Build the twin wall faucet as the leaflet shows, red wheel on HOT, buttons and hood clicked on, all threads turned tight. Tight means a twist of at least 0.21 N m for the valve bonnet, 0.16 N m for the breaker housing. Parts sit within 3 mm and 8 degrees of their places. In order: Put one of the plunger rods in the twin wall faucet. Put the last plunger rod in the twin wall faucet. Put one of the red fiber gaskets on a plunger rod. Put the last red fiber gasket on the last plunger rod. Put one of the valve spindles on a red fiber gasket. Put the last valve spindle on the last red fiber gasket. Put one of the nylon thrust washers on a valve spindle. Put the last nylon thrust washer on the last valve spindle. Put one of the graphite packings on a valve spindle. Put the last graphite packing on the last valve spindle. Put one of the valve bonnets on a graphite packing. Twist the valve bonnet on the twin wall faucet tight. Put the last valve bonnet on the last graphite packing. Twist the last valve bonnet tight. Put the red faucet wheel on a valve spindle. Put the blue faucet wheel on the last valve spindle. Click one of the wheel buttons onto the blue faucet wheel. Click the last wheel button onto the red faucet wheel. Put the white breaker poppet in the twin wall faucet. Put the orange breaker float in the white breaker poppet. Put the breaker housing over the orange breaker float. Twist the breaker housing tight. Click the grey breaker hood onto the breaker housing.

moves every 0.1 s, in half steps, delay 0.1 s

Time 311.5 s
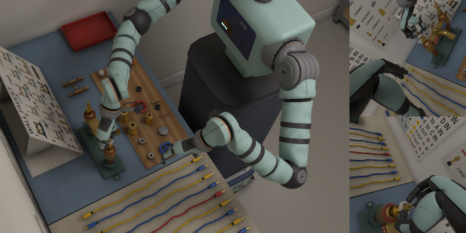C559 R480819411511599508452513413009t514523591i515553592m505537558e497777501 L534803393500600500598500518080t513510603i518411604m503410605e617799382

R500518502
R499508504
R501500504
hold
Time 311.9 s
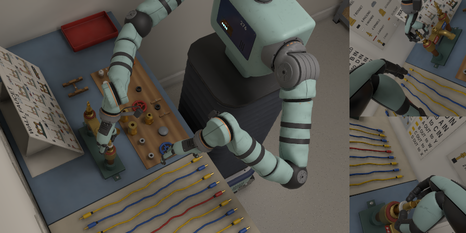C559 R480824411511599508452513413009t514523591i515553592m505537558e498779501 L534803393500600500598500518080t513510603i518411604m503410605e617799382

hold
Ri500499499
Rt499500500i500499500
Rt500499500i500501500
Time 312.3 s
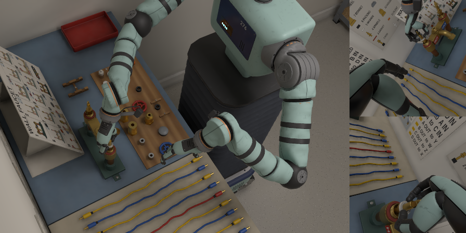C559 R480824411511599508452513413009t514523591i515553592m505537558e498779501 L534803393500600500598500518080t513510603i518411604m503410605e617799382

Rt500498500i500502500
Rt500497500i500503500
Rt500496500i500503500
Rt500498500i500503500
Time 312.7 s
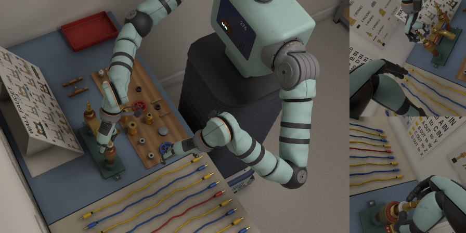C559 R480824411511599508452513413013t514520591i515555592m505537558e498779501 L534803393500600500598500518080t513510603i518411604m503410605e617799382

hold
R501490504t500501500
R501480504
R502460502
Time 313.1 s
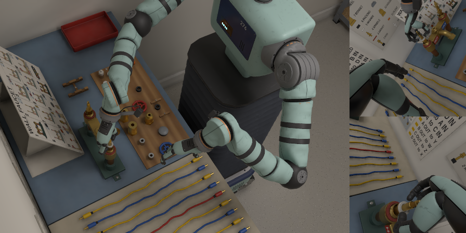C559 R480823411511599508452513413015t514519591i515558592m505537558e498779501 L534803393500600500598500518080t513510603i518411604m503410605e617799382

R502434502i499501500m500500502
R501428520500506500500t500497500i499504500m500499503
R502442553500512500500m500499503
R503472582498520502500m500500503
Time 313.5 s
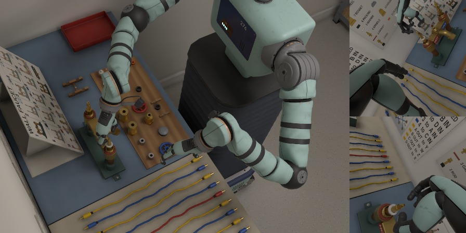C559 R480810413511599508449512415017t514518591i514560592m505537560e495775502 L534803393500600500598500518080t513510603i518411604m503410605e617799382

R502508600498526502500i500501499
R503530606498528500500
R504540604500528500500
R504546602500528502500
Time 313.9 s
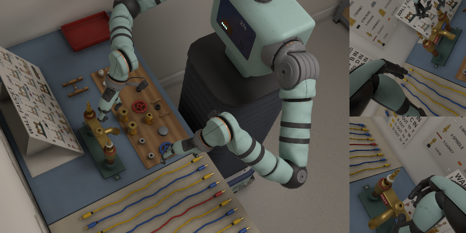C559 R480813434511599503433509426020t513517591i514562591m505537562e487782521 L534803393500600500598500518080t513510603i518411604m503410605e617799382

R506546600500528502500
R506546600500528502500
R504546602500528502500
R504546602500528500500
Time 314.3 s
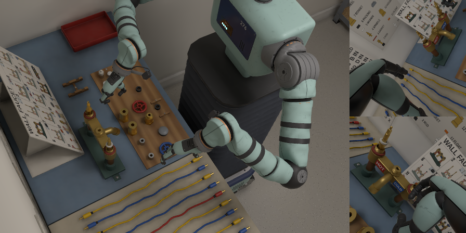C559 R481823456508600499419506442020t513517591i514562591m505537562e487790541 L534803393500600500598500518080t513510603i518411604m503410605e617799382

R504546602498528500500
R504546602498528502500
R506546602500528502500
R506546602500528502500e535506585
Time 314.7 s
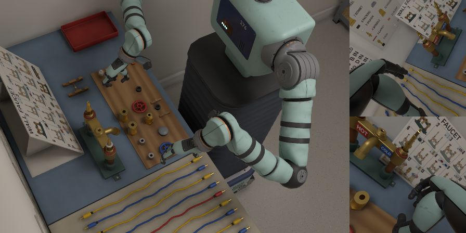C559 R481833478507600495408504460020t513517591i514562591m505537562e492796561 L534803393500600500598500518080t513510603i518411604m503410605e617799382

R504546600500528502500e537498583
R505546598500528502500e542498580
R505546598499528504500e545496576
R506548590499528504500e542494565
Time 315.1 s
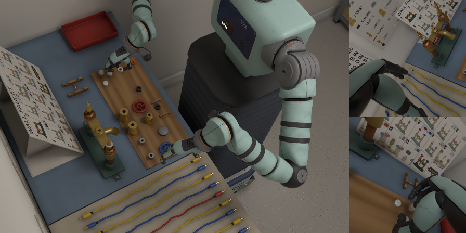C559 R481844500504600493402502481020t513517591i514562591m505537562e501796581 L534803393500600500598500518080t513510603i518411604m503410605e617799382

R504548576498524502500
R504542553498518502500
R503532531500512502500
R502518514502506500500
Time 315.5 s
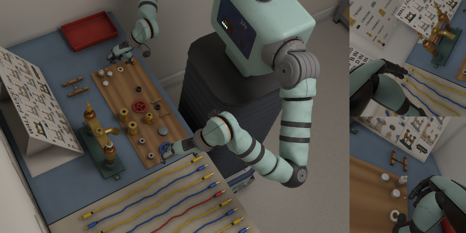C559 R482854514501600491400501497020t513517591i514562591m505537562e509795592 L534803393500600500598500518080t513510603i518411604m503410605e617799382

R501506504
hold
hold
hold
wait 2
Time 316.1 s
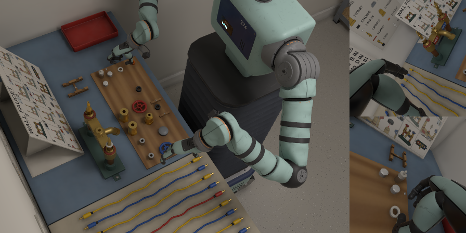C559 R482856515501600492400501499020t513517591i514562591m505537562e511796593 L534803393500600500598500518080t513510603i518411604m503410605e617799382

R502496498
hold
hold
hold
R500510502498502502500
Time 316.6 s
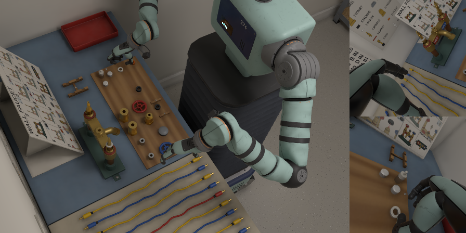C559 R482855515501600492400501498020t513517591i514562591m505537562e511796593 L534803393500600500598500518080t513510603i518411604m503410605e617799382

R498524502
R498534500
R500538500
R500532500
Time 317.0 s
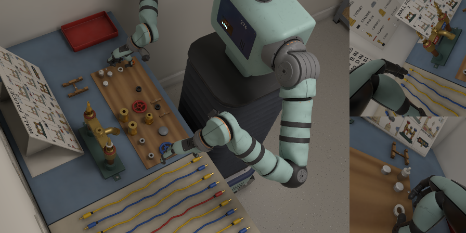C559 R481861515500600491400500499020t513517591i514562591m505537562e512798592 L534803393500600500598500518080t513510603i518411604m503410605e617799382

R502520502
hold
R502504502
Rt500504501i500496501
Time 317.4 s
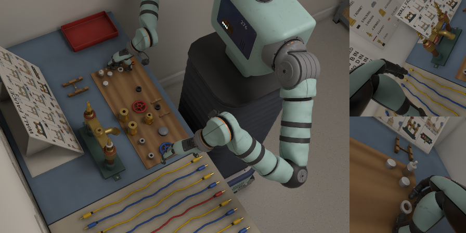C559 R481865515500600491400500499019t514517590i514562591m505537562e513800591 L534803393500600500598500518080t513510603i518411604m503410605e617799382

hold
Ri500496501
Ri500496500
Rt500503500i500496500
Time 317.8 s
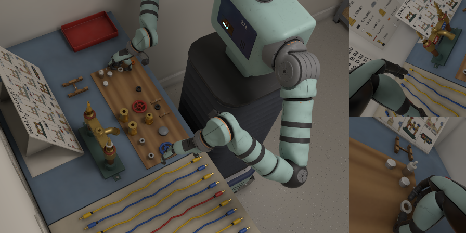C559 R481865515500600491400500499015t514520590i514558591m505537562e513800591 L534803393500600500598500518080t513510603i518411604m503410605e617799382

Ri500496500
Rt501503501i501496501
Rt501503501i501496501
Ri500498501
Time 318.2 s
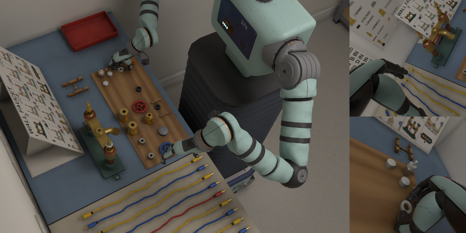C559 R481865515500600491400500499011t514522590i515554591m505537562e513800591 L534803393500600500598500518080t513510603i518411604m503410605e617799382

Rt500501500i500499500
Rt500503499i500497498m500500498
Rt500505499i500495498m500500497
R502502500t500504499
R500498500t500505499i501494498m500500497
R500494502e494496499
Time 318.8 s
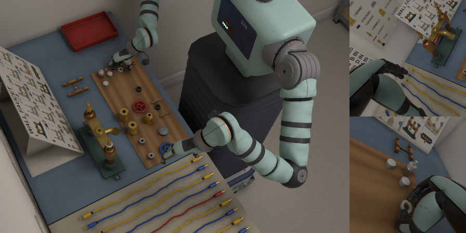C559 R481865515500600491400500499009t514523590i515554591m505537560e513800591 L534803393500600500598500518080t513510603i518411604m503410605e617799382

R500488502e494494501
R502486500t500504498m500500497e496496501
R502486500t500502499i500497499e498496500
Re500498500
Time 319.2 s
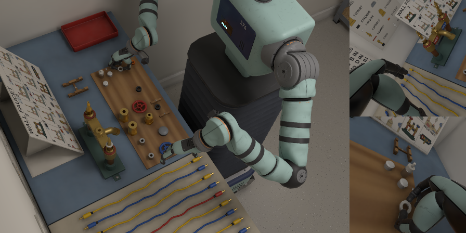C559 R481864515500600491400500499009t514523591i515553591m505537556e512799591 L534803393500600500598500518080t513510603i518411604m503410605e617799382

R502494502
hold
hold
R502498500
R502492498t500501499i500498500m500500501
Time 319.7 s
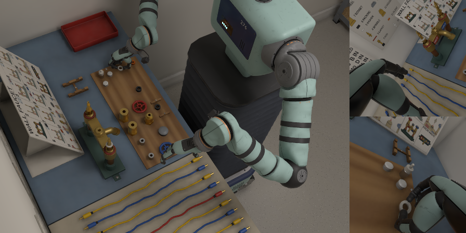C559 R481863515500600491400500499009t514523591i515553591m505537555e512799591 L534803393500600500598500518080t513510603i518411604m503410605e617799382

R501484494
R497472483500498500500
R492456472500494498500m500500501
R488442458501492496500e468492473
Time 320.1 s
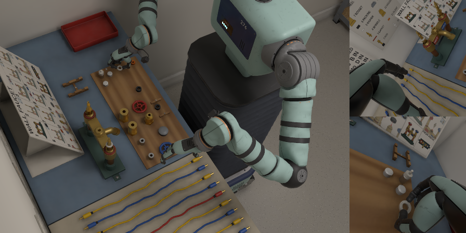C559 R481858512501600491400500498009t514523591i515553592m505537556e511799590 L534803393500600500598500518080t513510603i518411604m503410605e617799382

R484434445501490496500e458492459
R480430436501490496500e457494451
R480428432501490496500e456496442
R480430432501490496500e457492439
